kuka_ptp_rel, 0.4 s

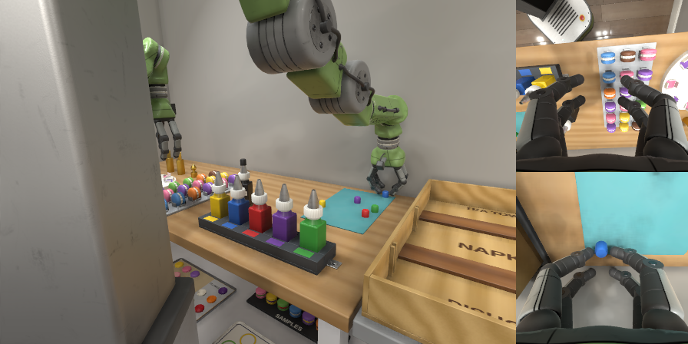R joints 39 28 24 33 158 83 60, 556 -571 888, 22 -14 -97, 54 84 0, 23, tips 18 -19 146, 18 20 146, -18 18 147, -18 -18 147. L joints -15 -29 83 62 113 157 -4, 436 100 1046, 0 0 -100, 66 75 0, 52, tips 19 34 146, 18 -34 146, -18 -34 146, -18 34 146. Torso joints 827. Base. Camera -285 -227 1170, 96 8 -25, 7 -100 -4

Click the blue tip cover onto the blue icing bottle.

R: PTP_REL {A1 -0.02, A2 0.33, A3 -0.49, A4 -0.28, A5 0.20, A6 -0.55, A7 0.21}
R: GRIP(11.5)
R: SET_thumb({thumb_x 0.0, thumb_y 3.7, thumb_z 0.0})
R: SET_index({index_x 0.0, index_y -4.4, index_z 0.0})
R: SET_middle({middle_x 0.0, middle_y -5.7, middle_z 0.0})
R: SET_ring({ring_x 0.0, ring_y 5.7, ring_z 0.0})
L: GRIP(53.4)
